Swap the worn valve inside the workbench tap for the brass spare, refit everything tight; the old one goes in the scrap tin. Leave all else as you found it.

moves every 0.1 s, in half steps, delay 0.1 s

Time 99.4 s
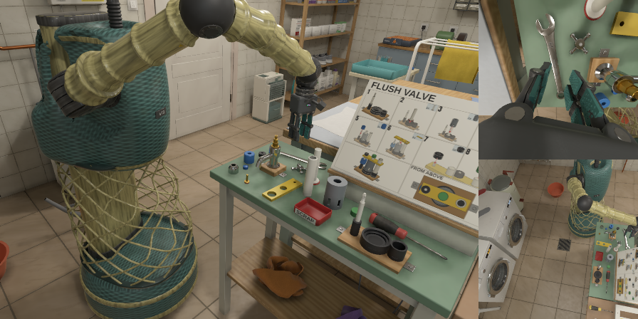C529 R559614518501600500409501459036e483509437

R439438448499596503500
R428464440501590502500
R424488436501580502500
R435512444499566503500
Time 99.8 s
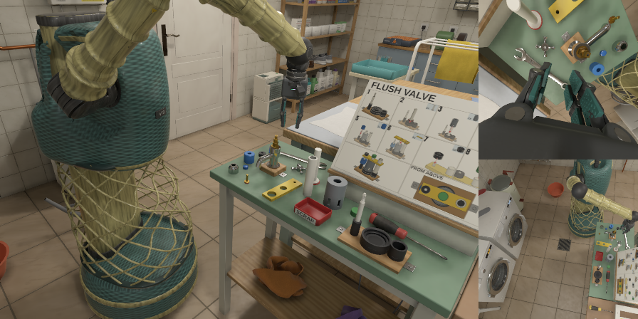C529 R547601508501600500404501528036e466490435

R456536462499548503500e470460520
R475554482498530501500e495472539
R489556492e513494529
R496550497e519508519
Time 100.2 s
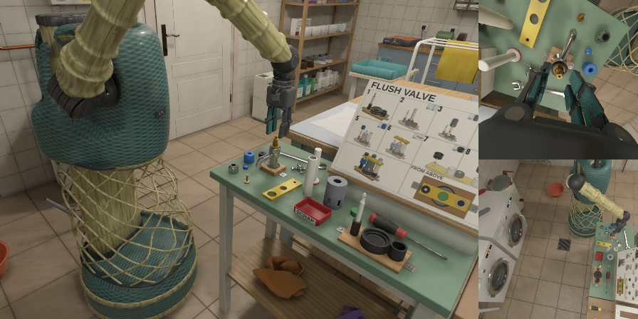C529 R536607499500600500422500562036e459481438

R501538497e517506520
R500522500500500500500e510500520
R499508503e504498512
Re502500504
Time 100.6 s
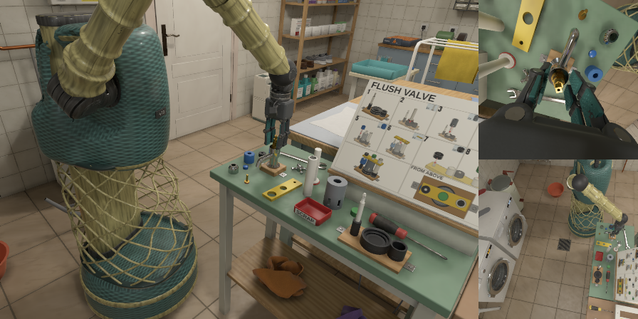C529 R536615499500600500422500563036e462482442

R500500500
hold
R501500502500500500464
hold
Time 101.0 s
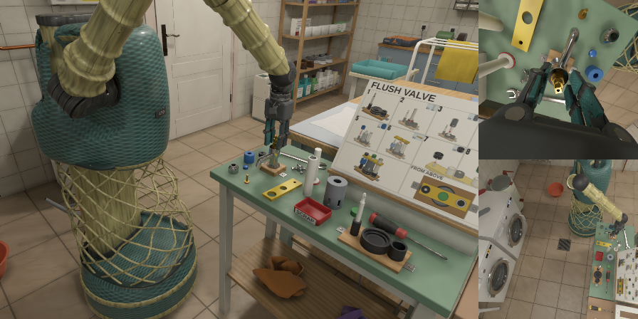C529 R536616499500600500422500563036e462482442

hold
hold
hold
hold
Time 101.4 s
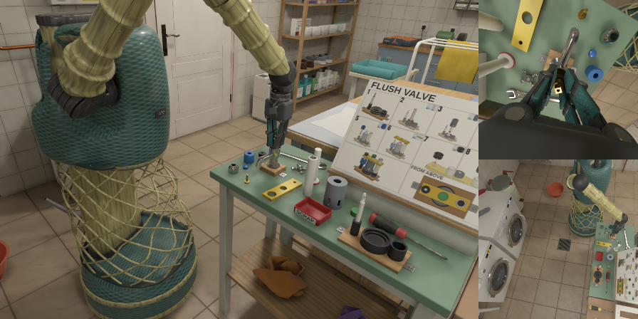C529 R536616499500600500422500563015e462482442

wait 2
R501500502500480500500
R501500502500456500500
R501500502500428500500
R501500502500406500500
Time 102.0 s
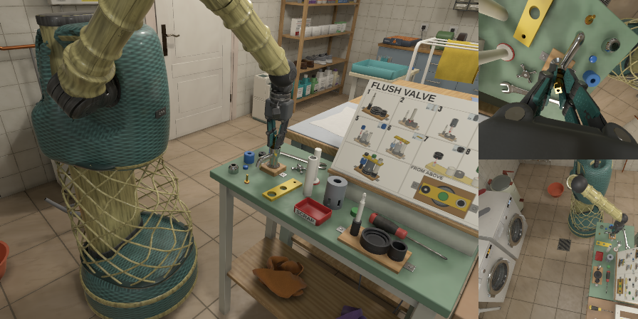C529 R536616499500600499410500544015e463484439

R501500502503396501500
R501500502503396501500
R501500502502394499500
R501500502502394499500
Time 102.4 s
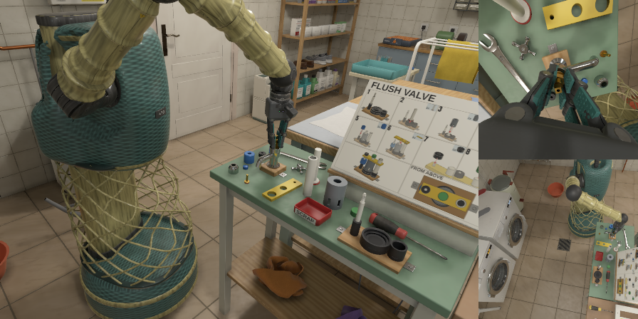C529 R536616499500600499405500470015e465494426

R501500502503394501500
R501500502501394502500
R501500502500394500500
R501500502502392499500
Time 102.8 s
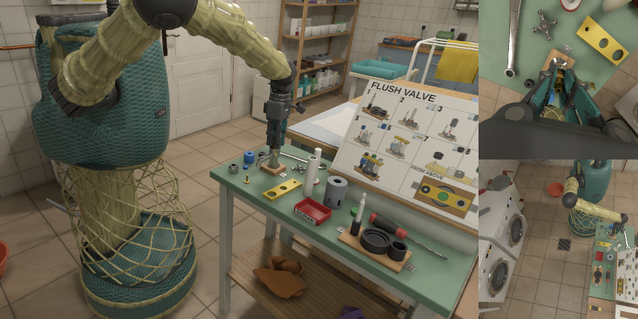C529 R536616499500600499454499411015e467505416

R501500502503392501500
R501500502503394501500
R501500502502394499500
R501500502502394499500
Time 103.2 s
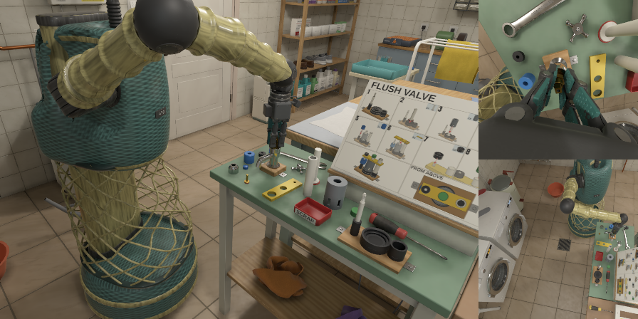C529 R536615499500600500532500405015e468515409

R501500502500394500500
R501500502500394500500
R501500502503394501500
R501500502503394501500
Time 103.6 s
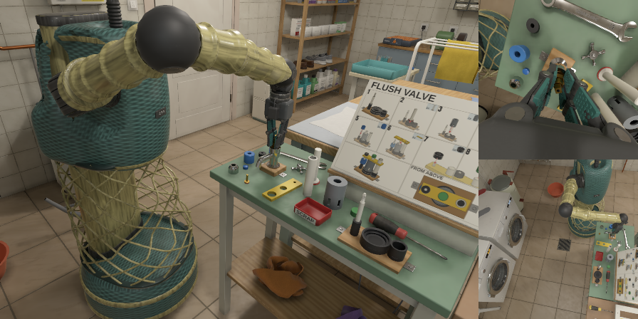C529 R536615499500600500590500456015e470523405

R501500502500394500500
R501500502500394500500
R501500502500394500500e505540484
R501500502500394500500
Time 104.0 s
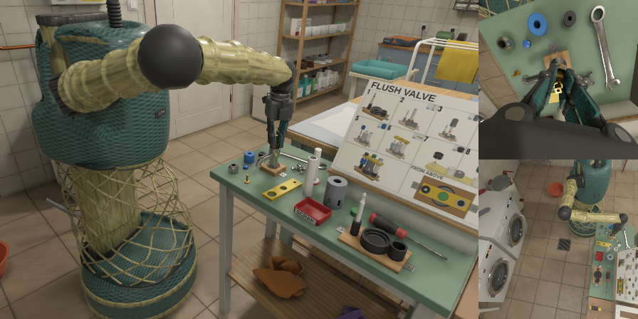C529 R536615499500600500594500533015e470530402

R501500502501394502500
R501500502501394502500
R501500502500394500500
R501500502500394500500
